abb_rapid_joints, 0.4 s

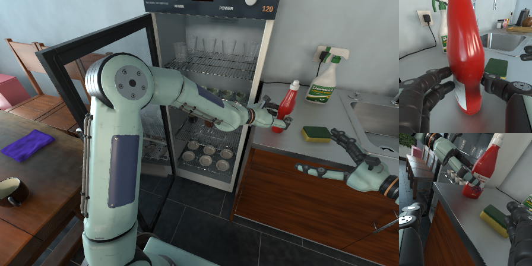R joints 26 9 0 129 67 66 -94, 571 -230 442, 65 72 -23, 75 -57 34, 152, tips 0 -92 177, 15 90 178, -15 90 178. L joints -16 31 4 110 129 28 -84, 709 -97 465, 66 -70 -28, -73 -69 0, 45, tips 0 34 176, 15 -34 178, -15 -32 178. Torso joints 326. Camera 48 28 899, 70 25 -67, 33 -94 0
T_ROB_R: MoveAbsJ [26.2,8.6,0.2,128.8,67.1,65.5,-94.1], vmax, fine, tool0;
T_ROB_R: g_MoveTo 152.3;
T_ROB_R: Set_thumb [0.0,-91.8,176.7];
T_ROB_R: Set_index [15.2,90.1,178.2];
T_ROB_R: Set_middle [-15.2,90.1,178.2];
T_ROB_L: MoveAbsJ [-16.1,30.7,4.2,109.8,129.1,28.3,-84.2], vmax, fine, tool0;
T_ROB_L: g_MoveTo 44.6;
T_ROB_L: Set_thumb [0.0,33.8,175.7];
T_ROB_L: Set_index [15.2,-34.4,178.2];
T_ROB_L: Set_middle [-15.2,-32.1,178.0];
Set_torso [326.0];

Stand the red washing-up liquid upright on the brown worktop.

T_ROB_L: MoveAbsJ [-16.0,30.7,4.3,109.8,129.0,28.3,-84.2], vmax, fine, tool0;
T_ROB_L: g_MoveTo 47.7;
T_ROB_L: Set_thumb [0.0,34.1,175.5];
T_ROB_L: Set_index [15.2,-36.1,178.2];
T_ROB_L: Set_middle [-15.2,-33.8,178.1];
